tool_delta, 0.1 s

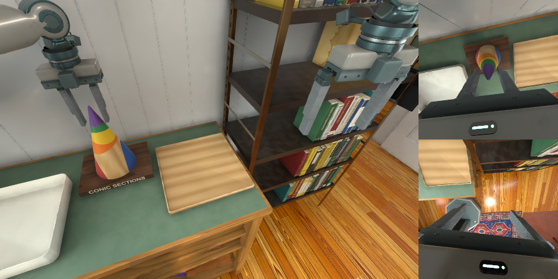R 282 268 343, 1 100 0, 99 -1 14, 128. L -342 344 468, 0 100 1, 95 0 30, 54. Base. Camera 576, 0 67 74, 100 0 0

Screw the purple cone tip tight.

R500500500500500500500 L500500481500500500501 B500500500
